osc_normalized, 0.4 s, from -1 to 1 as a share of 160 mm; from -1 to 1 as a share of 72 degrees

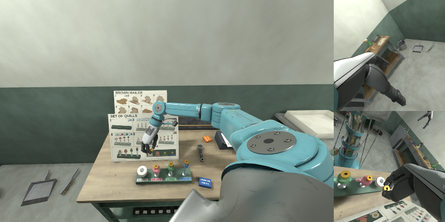R 424 -293 1000, 0 0 -100, -8 100 0, 13, tips 14 32 124, 24 58 125, 6 61 125. L 330 460 1231, 1 0 -100, -87 -50 -1, 96, tips 15 12 123, 21 -106 124, 4 -106 125. Base. Head -46 36. Camera 86 -63 1541, 56 -58 -59, -72 -70 0

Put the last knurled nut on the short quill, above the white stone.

[-0.016, 0.398, -0.298, 0.001, 0.001, 0.234, 1.00, 0.000, 0.000, 0.000, 0.000, 0.000, 0.000, 0.000, 0.000, 0.000, -0.006, 0.006, 0.000, 0.000, 0.000, 0.000, -1.00, 0.000, 0.000, 0.000, 0.000, 0.000, 0.000, 0.000, 0.000, 0.000, 0.000, 0.000, 0.000, 0.000, 0.000]
